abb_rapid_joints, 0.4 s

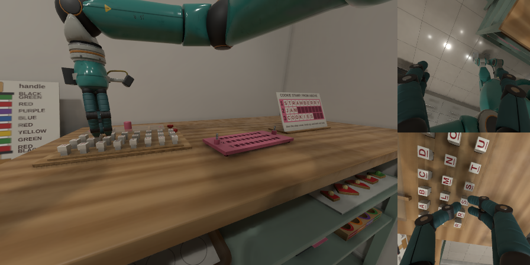R joints 113 55 -77 90 -83 88 69, 552 -128 65, 1 0 -100, -99 16 0, 11, tips 0 -13 142, 12 15 145, -12 15 145. L joints 44 107 27 124 -49 114 -32, 289 332 258, 0 0 -100, 0 -100 0, 126, tips 0 75 145, 12 -74 147, -12 -74 147. Torso joints 399. Base. Head -46 14. Camera 163 -67 136, 68 -70 -24, -72 -70 0
T_ROB_R: MoveAbsJ [112.6,55.2,-77.4,89.8,-83.0,88.3,68.8], vmax, fine, tool0;
T_ROB_R: g_MoveTo 10.9;
T_ROB_R: Set_thumb [0.0,-13.0,142.2];
T_ROB_R: Set_index [11.5,15.0,144.6];
T_ROB_R: Set_middle [-11.5,15.0,144.6];
T_ROB_L: MoveAbsJ [43.5,106.9,27.1,124.4,-48.5,114.5,-32.4], vmax, fine, tool0;
T_ROB_L: g_MoveTo 126.1;
T_ROB_L: Set_thumb [0.0,75.1,145.4];
T_ROB_L: Set_index [11.5,-74.1,146.5];
T_ROB_L: Set_middle [-11.5,-74.1,146.5];
Set_torso [399.2];
Set_base [0.0,0.0,0.0];
Set_head [-45.8,14.0];

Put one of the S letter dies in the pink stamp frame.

T_ROB_R: MoveAbsJ [111.9,54.7,-77.6,89.8,-83.6,87.4,69.2], vmax, fine, tool0;
T_ROB_R: g_MoveTo 23.8;
T_ROB_R: Set_thumb [0.0,-21.0,145.2];
T_ROB_R: Set_index [11.5,20.0,146.6];
T_ROB_R: Set_middle [-11.5,20.0,146.6];
Set_base [-0.3,-0.1,0.0];
